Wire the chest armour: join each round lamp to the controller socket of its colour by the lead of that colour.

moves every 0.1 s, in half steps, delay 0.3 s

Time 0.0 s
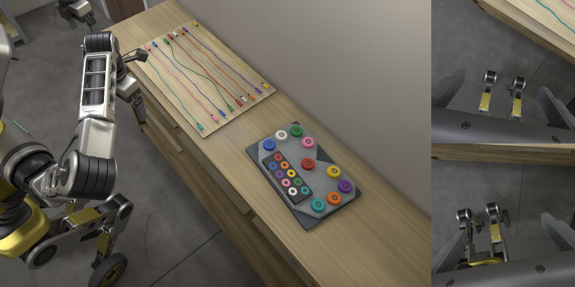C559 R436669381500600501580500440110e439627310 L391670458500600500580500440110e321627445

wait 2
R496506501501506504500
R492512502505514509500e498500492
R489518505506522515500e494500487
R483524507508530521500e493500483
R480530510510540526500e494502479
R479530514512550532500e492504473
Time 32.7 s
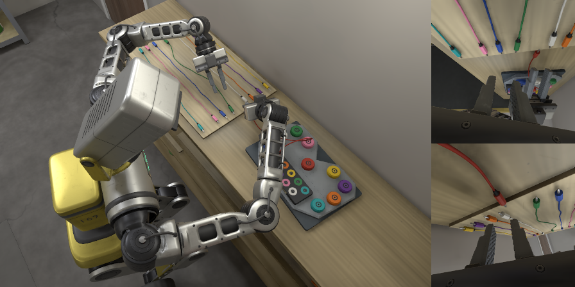C559 R527718420479568571404500472023e523695312 L500704425531572438594484529023e413684468

hold
R500512494500490500500
R500526487500478500500
R499534488501474502500
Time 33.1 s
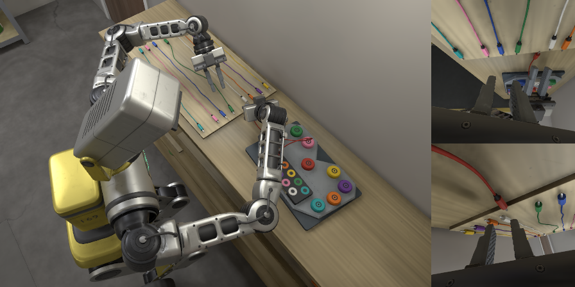C559 R527718420480568571404500473023e523695312 L499704425531572437594484529023e413684468

R496532493501476502500
R495526497500480500500
R498518499500486500500
hold
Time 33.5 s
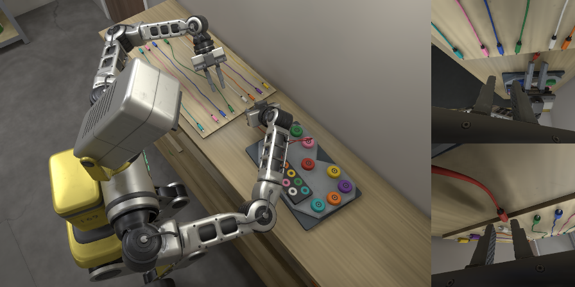C559 R527725418468567567410500457023e522699313 L499704425531572438594484528023e413684468

R500502500
hold
R500500500500500500476
hold
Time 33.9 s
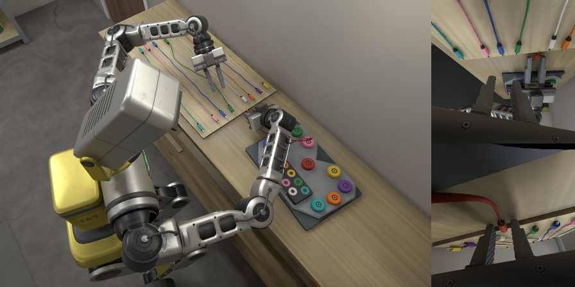C559 R527727418464567565413500451023e521700315 L499704425531572438594484528023e413684468

hold
hold
R505500490
R515500475e509496474
R521502465
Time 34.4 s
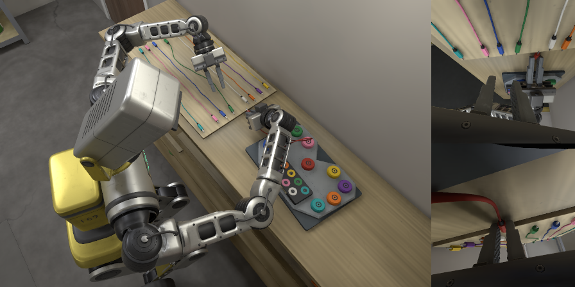C559 R527727418464567565413500451010e521700315 L499704425531572438594484528023e413684468

R518502468
R511502480500500500513
R505502490
R501502498
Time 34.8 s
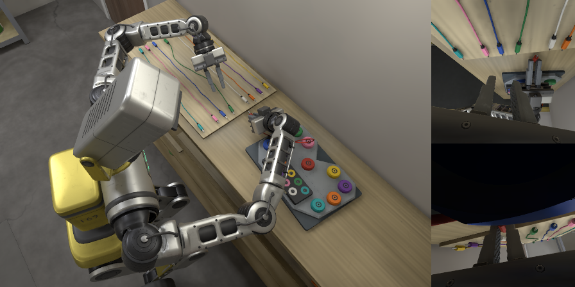C559 R530727412464567565413500452010e523700310 L499703425531572438594484528023e413684468

hold
R500490500
R500474500
R500472500
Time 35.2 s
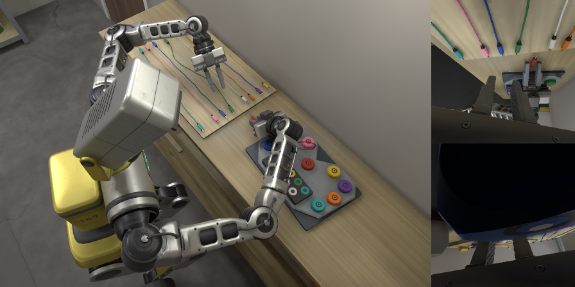C559 R531727410464567565412500452023e523700309 L499704425531572438594484528023e413684468

R500486500
hold
hold
R496506507499504498500
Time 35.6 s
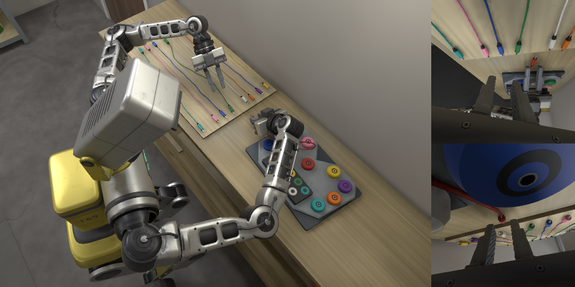C559 R531723410464567565412500452023e524698309 L499704425531572438594484528023e413684468

R493514511499510498500
R494518508500510500500
R501518502500508500500
R500516500500506500500
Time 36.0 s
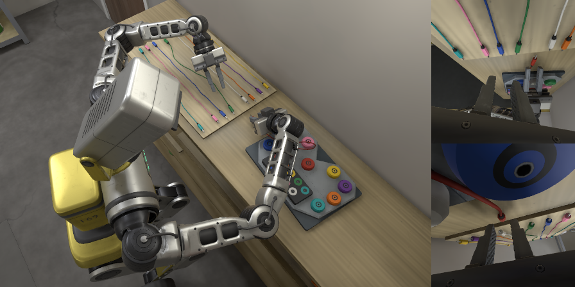C559 R530724411466568565411500453023e523699309 L499704425531572438594484528023e413684468

R500512500
R500506500
hold
R500504500500500500477
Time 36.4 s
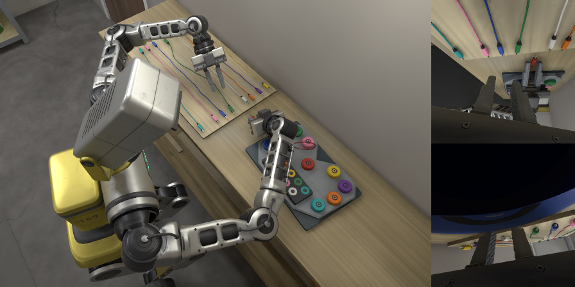C559 R530727412470568567409500459023e523701307 L499704425531572438594484528023e413684468

hold
hold
hold
hold
